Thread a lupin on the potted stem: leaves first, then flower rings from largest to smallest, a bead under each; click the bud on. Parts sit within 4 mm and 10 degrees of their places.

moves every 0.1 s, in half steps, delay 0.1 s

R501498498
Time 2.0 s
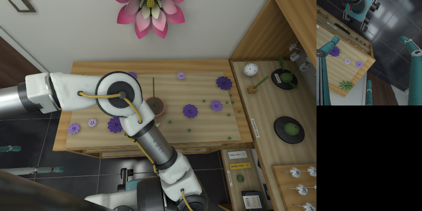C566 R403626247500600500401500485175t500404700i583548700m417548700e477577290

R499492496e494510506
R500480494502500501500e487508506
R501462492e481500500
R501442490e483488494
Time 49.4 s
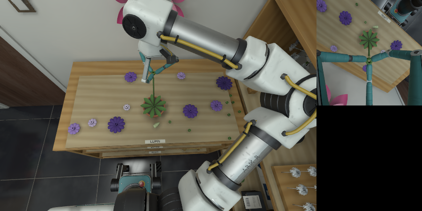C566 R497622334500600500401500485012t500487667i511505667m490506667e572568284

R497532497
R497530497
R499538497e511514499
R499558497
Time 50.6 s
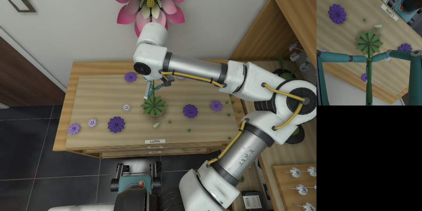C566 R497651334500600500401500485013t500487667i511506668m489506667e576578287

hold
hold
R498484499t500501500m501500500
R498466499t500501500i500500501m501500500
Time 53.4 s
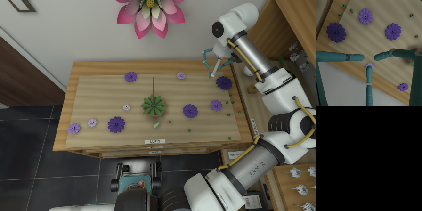C566 R573657365499600499401499485027t500480667i517510668m482510668e592595276

R603596539e488534530
R603596539
R603598539
R601600538
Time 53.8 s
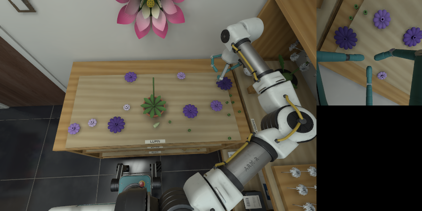C566 R588672371499600499401499485027t500480667i517510668m482510668e591599279

R595598536
R588590534
R571574526
R553554518
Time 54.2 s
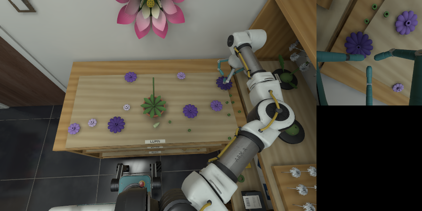C566 R605690379499600499401499485027t500480667i517510668m482510668e582609290

R531532508
hold
hold
hold
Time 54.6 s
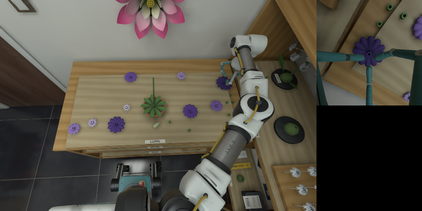C566 R611696381499600499401499485027t500480667i517510668m482510668e578612294

hold
hold
hold
R496508494
R494522494
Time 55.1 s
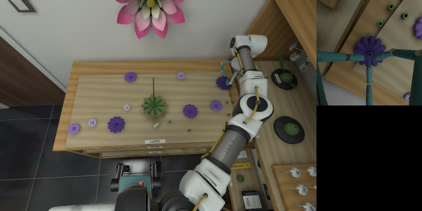C566 R611696381500600500401500485027t500480667i517510668m482510668e578612294

R494540494
R493552496e477532518
R494550494e477530520
R494542494
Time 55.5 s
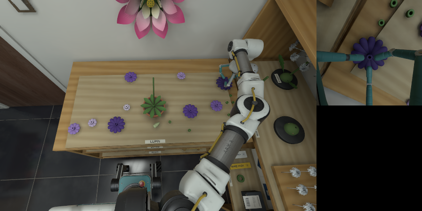C566 R611703381500600500401500485027t500480667i517510668m482510668e577615295

R496524492
hold
hold
hold
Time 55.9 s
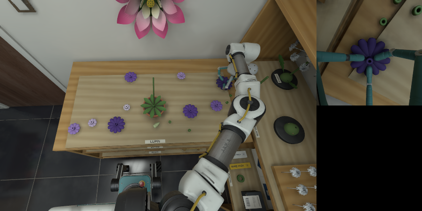C566 R611707381500600500401500485027t500480667i517510668m483510668e576617296

Rt500504501i496497500m504497500
hold
Rt500504501i496497500m504498500
Rt500504501i495497500m504498500
Rt500504501i499500500m504498500
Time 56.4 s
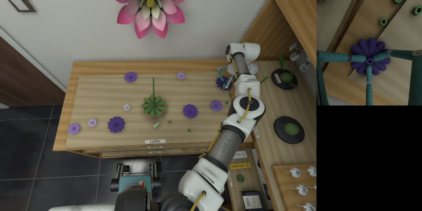C566 R611707381500600500401500485017t500485667i513507668m487507667e576617296

Rt500504500m504498500
Rt500499500m504498500
Rt500501499i497497498m502499499
Rt500502499i495496498m502499498
